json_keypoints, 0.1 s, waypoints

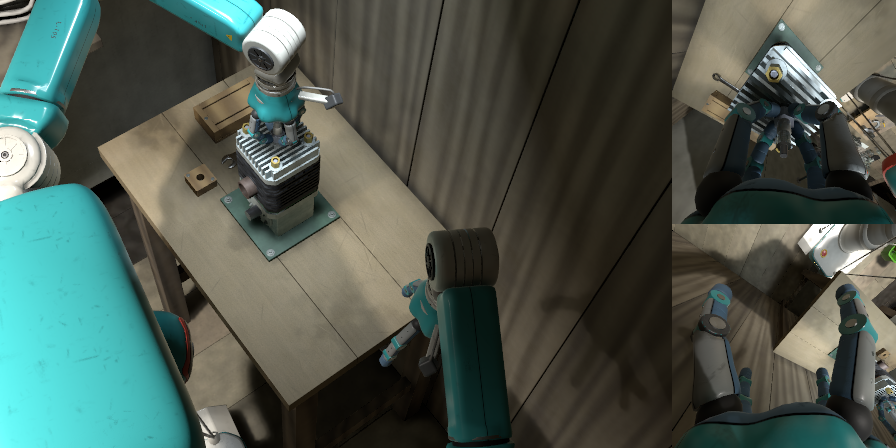R 454 -160 318, 0 0 -100, -1 100 0, 126, tips 0 -73 123, 72 0 123, 0 72 123, -72 0 123. L 429 276 237, 0 0 -100, 12 -99 0, 17, tips 0 15 122, 15 0 122, 0 -16 122, -15 0 122. Base. Camera 94 -497 1399, 26 43 -86, 89 -45 4
{"right": {"points": [454.4, -160.3, 437.8, 454.4, -233.3, 317.8, 453.7, -87.2, 317.9], "thumb": [0.0, -72.6, 123.2], "index": [72.4, 0.0, 123.3], "middle": [0.0, 72.4, 123.3], "ring": [-72.4, 0.0, 123.3]}, "left": {"points": [427.9, 275.7, 357.2, 430.8, 257.3, 237.1, 426.2, 294.5, 237.2], "thumb": [0.0, 15.3, 122.1], "index": [14.9, 0.0, 122.4], "middle": [0.0, -15.5, 122.4], "ring": [-15.4, 0.0, 122.1]}, "base": [0.0, 0.0, 0.000]}

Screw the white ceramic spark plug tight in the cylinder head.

{"right": {"points": [454.0, -160.0, 437.6, 454.0, -233.1, 317.6, 453.9, -87.0, 317.6], "middle": [0.0, 72.3, 123.3]}, "left": {"points": [426.9, 276.3, 358.7, 418.9, 268.6, 238.7, 436.0, 283.6, 238.7], "thumb": [0.0, 4.8, 116.6], "index": [-1.6, 0.0, 112.9], "middle": [0.0, 1.0, 112.9], "ring": [0.1, 0.0, 113.6]}, "base": [0.0, 0.0, 0.001]}
